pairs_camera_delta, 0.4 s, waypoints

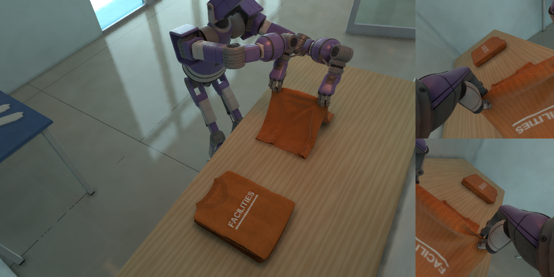R 343 -240 1414, 10 67 74, -53 66 -53, 4, tips 15 29 125, 22 49 125, 3 49 126, -13 48 122. L 516 -163 1321, 11 67 74, 54 -66 52, 3, tips 15 -33 125, 21 -51 126, 5 -51 126, -13 -48 122. Base. Camera 1134, -10 -66 -74

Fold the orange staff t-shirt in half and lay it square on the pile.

R: position x=-5 y=-32 z=-35 rotation rx=+0.0 ry=+0.0 rz=+0.1 grip=-4 thumb thumb_x=+6 thumb_y=+45 thumb_z=-22 index index_x=-4 index_y=-25 index_z=-14 middle middle_x=+3 middle_y=-15 middle_z=-8 ring ring_x=+1 ring_y=-1 ring_z=+0 | L: position x=-5 y=-32 z=-36 grip=-3 thumb thumb_x=+6 thumb_y=-44 thumb_z=-23 index index_x=-3 index_y=+24 index_z=-13 middle middle_x=+0 middle_y=+15 middle_z=-8 ring ring_x=+0 ring_y=+1 ring_z=-1 | base forward=+0 left=+0 turn_left=+0.0
